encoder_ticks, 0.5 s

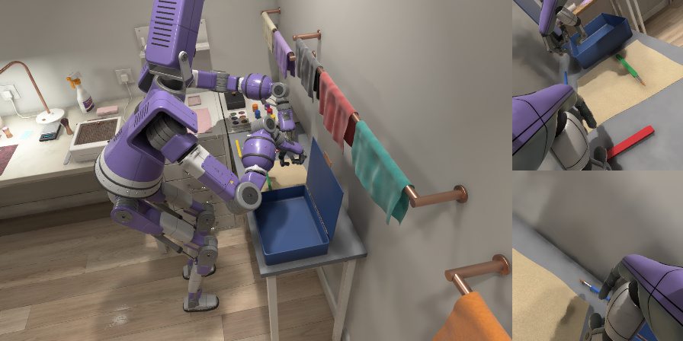R joints 70 26 -56 118 13 -102 57, 494 -73 827, 0 -13 -99, 100 -2 1, 13, tips 18 27 106, 18 66 107, 6 44 74, -10 40 66. L joints 77 45 -55 85 93 -70 -61, 512 163 778, 0 0 -100, -6 100 0, 18, tips 17 -23 107, 17 -67 108, 6 -44 74, -10 -40 66. Torso joints 379. Base. Camera 232 -1137 1757, 8 75 -65, 99 -16 -6
2842,2347,1406,3389,2193,884,2694,13,18,27,106,18,66,107,6,44,74,-10,40,66,2927,2555,1423,3013,3103,1256,1350,18,17,-23,107,17,-67,108,6,-44,74,-10,-40,66,379,0,0,2048

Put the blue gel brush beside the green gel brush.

2895,2264,1353,3176,2113,937,2703,13,18,27,106,18,66,107,6,44,74,-10,40,65,2927,2555,1424,3013,3103,1256,1349,11,17,-27,106,18,-64,107,6,-44,74,-10,-40,66,379,0,0,2048
